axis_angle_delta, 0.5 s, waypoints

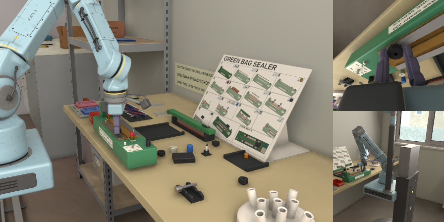R 383 -62 82, 0 0 -100, 43 90 0, 23. Base. Camera 79 -977 417, 44 85 -28, 89 -46 0

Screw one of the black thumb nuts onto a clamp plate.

position: -0.4 0.4 -0.1; rotation: 0.00 0.00 -1.00 28.9; gripper: 0.0
